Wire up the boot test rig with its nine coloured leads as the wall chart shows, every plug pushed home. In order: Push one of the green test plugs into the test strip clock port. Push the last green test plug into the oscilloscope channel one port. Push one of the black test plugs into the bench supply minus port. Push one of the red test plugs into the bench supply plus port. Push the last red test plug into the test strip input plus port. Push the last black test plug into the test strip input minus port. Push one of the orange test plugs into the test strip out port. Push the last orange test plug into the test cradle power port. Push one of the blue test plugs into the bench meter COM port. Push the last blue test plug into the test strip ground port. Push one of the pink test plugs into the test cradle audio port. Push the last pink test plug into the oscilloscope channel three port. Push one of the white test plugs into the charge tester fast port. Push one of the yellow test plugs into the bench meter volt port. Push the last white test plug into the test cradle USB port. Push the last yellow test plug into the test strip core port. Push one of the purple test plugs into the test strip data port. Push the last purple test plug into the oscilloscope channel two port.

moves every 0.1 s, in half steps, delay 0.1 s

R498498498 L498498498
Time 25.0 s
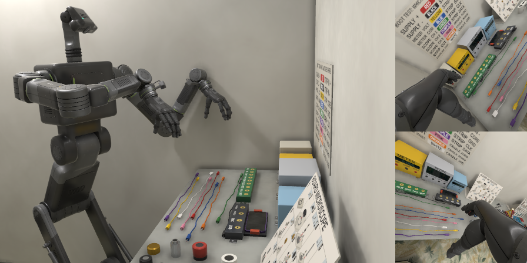C512 R470569586500600500578500438096t515488623i521606624m504606625r487607622l472604602e402530539 L522573676500600500422500562096t515512623i521394624m504394625r487393622l472396602e458584701

Rm500498500
R496498501i498500500m500481499r500489501l500498501
Ri496500500m500456485r500458494l502476507 L496496501
Ri495500500m502445462r502437467l506446496
Rm502458456r503449447l507439468
Ri498500500m502482469r502476456l505461455
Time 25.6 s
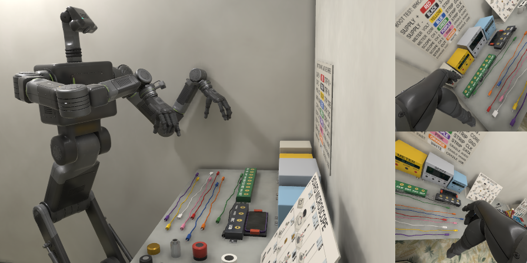C512 R470569586500600500578500438076t515488623i517605624m505553600r488551603l476563606e402529539 L522573676500600500422500562096t515512623i521394624m504394625r487393622l472396602e458584701

R498498498r501496479l501489465
Rm500499494l500501483
Rm500500495r500500498
Rr500501496l501500497 Lm500502500
Li498500500m500519499r500511501l500502501
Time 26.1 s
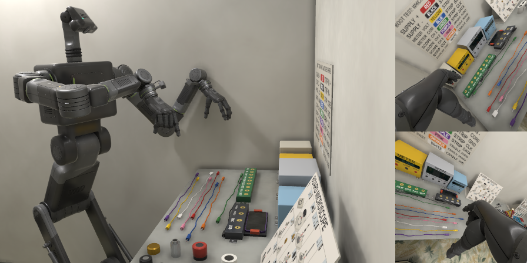C512 R470569586500600500579500438072t515488623i516605624m506544575r490539569l478539561e402529539 L521573676500600500422500562096t515512623i521394624m504394625r487393622l472396602e458584701

Rr500500498 Li496500500m500544485r500542494l502524507
Rr500500499 Li495500500m501555462r502564467l506554496
Lm502541456r503551448l507561468
Li498500500m502518469r502524456l505539455
Lm501504487r501504479l501511465
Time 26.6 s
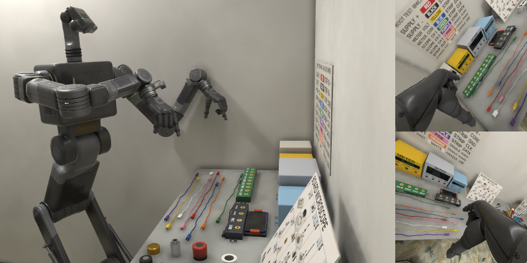C512 R470569586500600500579500438072t515488623i516605624m506544574r490540566l479539560e402529539 L521573676500600500422500562072t515512623i516396624m505454585r490460581l478458587e458584701

Lm501501493l500499483
Li500501500r500499495
L498496498t500494501i500506501l501500497
R498494500e502486500 L498494498t500489501i500511501m500500499e500496512
Re502484500 Lt500488501i500514498e499494516
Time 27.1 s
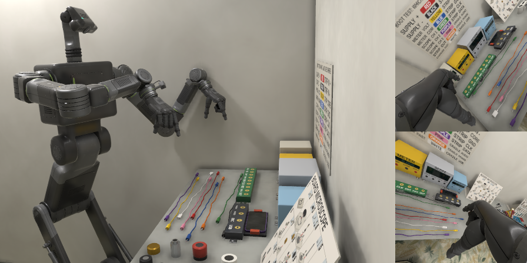C512 R470569586500600500579500438072t515488623i516605624m506544574r490540566l479539560e402529539 L522572676500600500422500562066t515509624i516399625m507456575r490460567l479461560e458584701

Lt500489499i499514492
Lt500489494i500514485
Lt500487485i501512485
Lt500489484i501510491
Lt500492488i501510497
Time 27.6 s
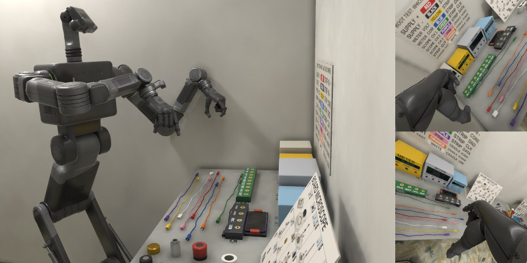C512 R470569586500600500579500438072t515488623i516605624m506544574r490540566l479539560e402527538 L522572676500600500422500562033t516488615i516423609m507456575r490460566l479461560e458583703

R496496499 L496496501t501490495i501510500
R494496499 L494494501t502490498i501505500
R494496499 Lt502489500i501505500
Lt501492500i501504500
Lt500496500i500501500
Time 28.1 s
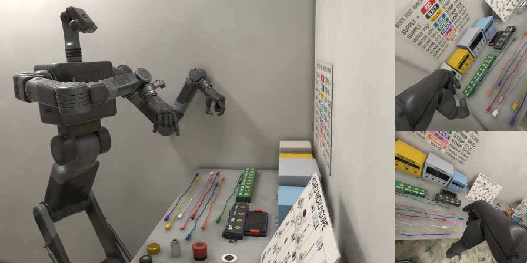C512 R469568586500600500579500438072t515488623i516605624m506544574r490540566l479539560e402527538 L521572676500600500422500562013t517473607i518434608m507456575r490460566l479461560e458583703

Lt499502499i500506498m500500499r500500499l500500499
Lt500503500i500501500r500500499
Lt500500499i500501500r501500500
Lt501494498i501505498m500500499r500500499l500500499
R498500502502500500500 Lt500497500i500499500m500500501r500500501l500500501
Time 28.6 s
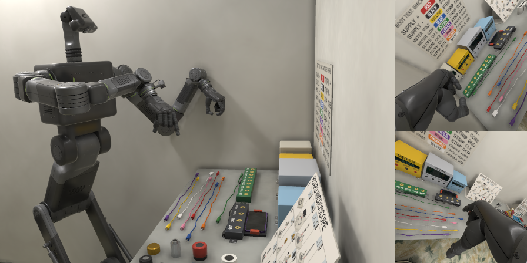C512 R470568586500600500578500438072t515488623i516605624m506544574r490540566l479539560e402527538 L521572676500600500422500562010t517472606i518437608m507456574r491460566l479461559e458583703

R499504506504498501500 Ll500500501
R498510511509496502500e500502500 Lr500500501
R499516516513496502500e500502500
R500520520515494501500e500506502
R501524526519492504500e498512500 L498496498
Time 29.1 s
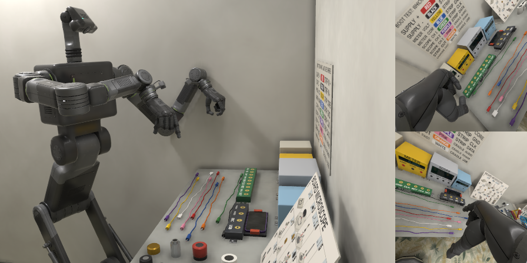C512 R470571589498600507580506440072t515488623i516605624m506544574r490540566l479539560e401528538 L521572676500600500422500562008t517470606i518436608m507456575r490460566l479461560e458584703

R500526533523492504500e498512500
R500530539527494505500e498514500
R500530543531494504500e498514500
R501528547535494503500e496516499
R500528551540494504500e493518497
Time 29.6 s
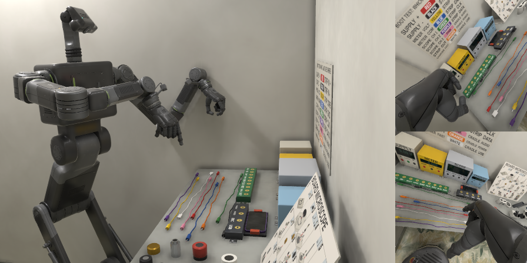C512 R471579600493595531583523449072t515488623i516605624m506544574r490540566l479539560e401531538 L521572676500600500422500562008t517470606i518436608m507456575r490460566l479461560e458583703

R498524553542496504500e493518497
R500520553545498503500e494522499
R505514554549502502500e491524498
R509508553553506500500e492524500
R514500550557510499500e492524500
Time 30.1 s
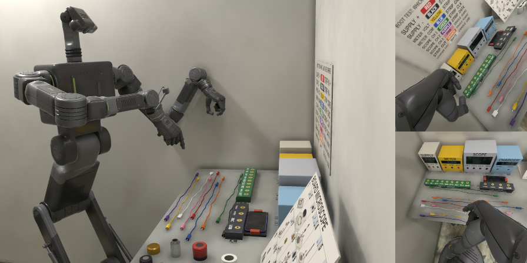C512 R472584617489574566583544465072t515488623i515605624m506544574r490540566l479539560e399537537 L521572676500600500422500562008t517470606i518436608m507456575r490460566l479461560e458583703

R519492543559514501500e489524498
R525484536563520500500e490528500
R532472528567528501500e490530502
R542462516572536504500e491532504
R550450504580544511500e491534508
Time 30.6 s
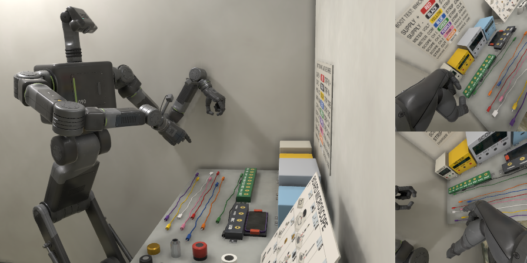C512 R480578628505525597577560481072t515488623i515605624m506544574r490540566l479539560e397543537 L521572676500600500422500562008t517470606i518436608m507456575r490460566l479461560e458583703

R558440486591552519500e492534510
R565430469607558528500
R566428450620560538500
R559436439627554542500e502528518
R550452431627546544500e502530520
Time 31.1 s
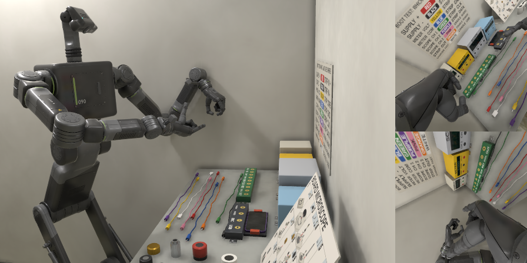C512 R499559620555448565556581517072t515488623i515605624m506544574r490540566l479539560e394553540 L521572676500600500422500562008t517470606i518436608m507456575r490460566l479461560e458583703

R539472429624538541500e498532523
R531484429626534538500e501530524
R521498433623530535500e501530524
R514516436622528531500e501528524
R509524443622528527500e501526526
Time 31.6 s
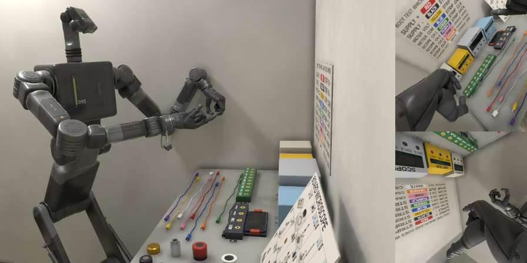C512 R510555597584453473547539579072t515488623i515605624m506544574r490540566l479539560e394561546 L521572676500600500422500562008t517470606i518436608m507456575r490460566l479461560e458583703

R504534448619528523500e501526526
R497544456618530521500e501524524
R491548465611530517500e500522522
R488550472609532513500e500520522
R486550478602532512500e500518522
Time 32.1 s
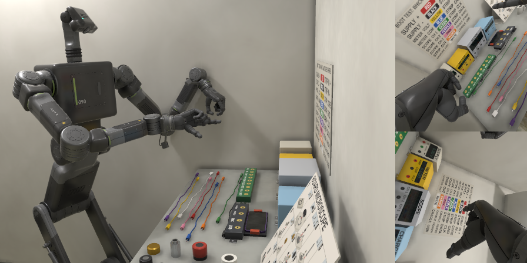C512 R510569584573526437568464564072t515488623i515605624m506544574r490540566l479539560e394567552 L521572676500600500422500562008t517470606i518436608m507456575r490460566l479461560e458583703

R483544485598534509500e500516522
R480544492593536508500e502514520
R481540496587536507500e502510518
R480536500579536507500e503510518
R480530502575536506500e503508516
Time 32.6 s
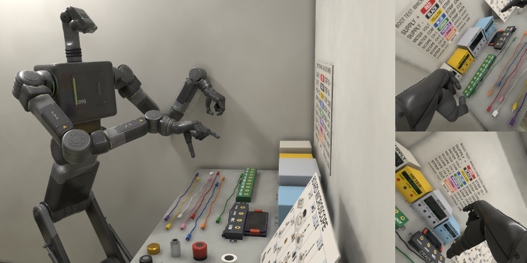C512 R505584582552578465582443494072t515488623i515605624m506544574r490540566l479539560e393572556 L521572676500600500422500562008t517470606i518436608m507456575r490460566l479461560e458583703

R480528504568536505500e503508516
R482522503560536504500e503506514
R483520505556534505500e505506513
R483516507550530504500e502504512
R483514505544530504500e502502510
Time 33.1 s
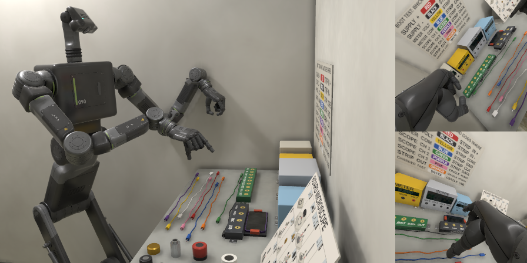C512 R500592585542591501573467440072t515488623i515605624m506544574r490540566l479539560e394574560 L521572676500600500422500562008t517470606i518436608m507456575r490460566l479461560e458583703

R485512505538526505500e504502509
R487510505534524506500e504502507
R489506504527520505500e504502507
R489506504523518504500e503502505
R490504502517514503500e501502506
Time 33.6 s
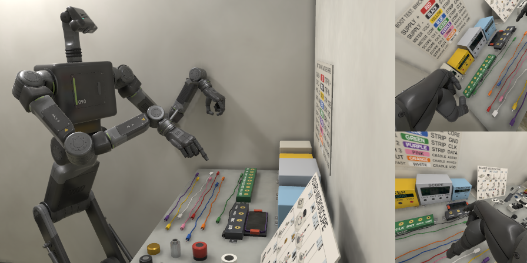C512 R497595587541589520557492418072t515488623i515606624m506544574r490540566l479539560e394575562 L521572676500600500422500562008t517470606i518436608m507456575r490460566l479461560e458583703

R492502502513510502500e501500504
R496500501508506500500e503498504
R496500501
hold
R498498500500500500500
R498498498
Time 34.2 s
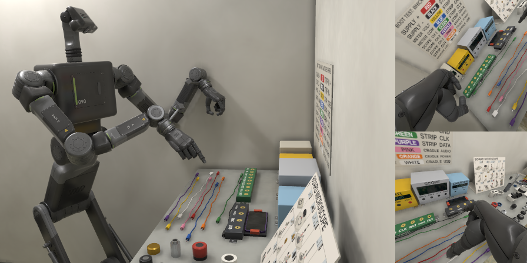C512 R496596588542587525551500414072t515488623i515606624m506544574r490540566l479539560e394575563 L521572676500600500422500562008t517470606i518436608m507456575r490460566l479461560e458583703

hold
L497498496
L500498490498500500500
L506498476495500503500
L513498461491500504500
L519498441487500507500
L524496424484500509500
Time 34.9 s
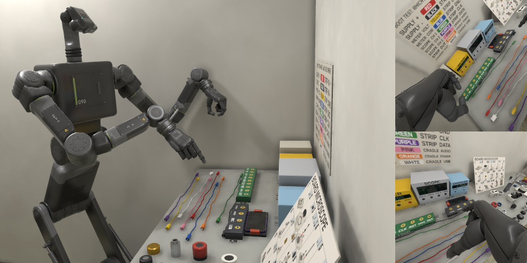C512 R496596588542587525551500414072t515488623i515606624m506544574r490540566l479539560e394575563 L523572671498600496422501562008t517470606i518436608m507456575r490460566l479461560e460583700

L526492405482500510500
L527486389482500512500e531482443
L525478371480500512500e536474436
L523468357480500512500e539468427
L518458345482502512500e539460419
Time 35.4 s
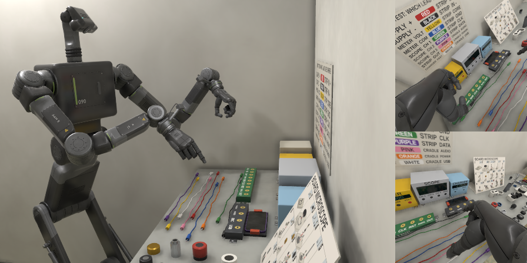C512 R496596587542587525551500414072t515488623i515606624m506544574r490540566l479539560e394575563 L530569644487597480422502562008t517470606i518436608m507456575r490460566l479461560e468579686

L511448337486502511500e538448415
L500438333488500511500e534438416
L491430331489500508500e532430414
L483422332493498505500e528420415
L476414338496496501500e522410416
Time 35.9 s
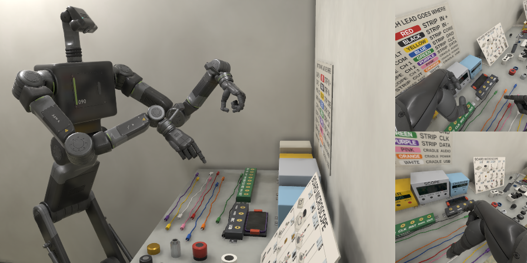C512 R496596587542587525551500414072t515488623i515606624m506544574r490540566l479539560e394575563 L532556600476592469422501563008t517470606i518436608m507456575r490460566l479461560e478564663

L471410353499492496500e513406424
L467408366501490494500e506400429
L468406380500488490500e501394434
L473406395499484486500e493396444
L477408413501482484500e484400452
